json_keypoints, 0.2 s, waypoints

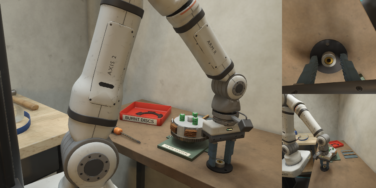R 416 -111 20, 0 0 -100, -94 35 0, 42. Camera -158 -445 384, 61 75 -26, 78 -63 2
{"arm": {"points": [415.8, -111.7, 139.7, 444.7, -121.9, 19.6, 386.5, -100.4, 19.8]}}

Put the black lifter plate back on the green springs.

{"arm": {"points": [415.8, -111.6, 139.5, 426.0, -114.9, 19.5, 405.3, -107.3, 19.5]}}
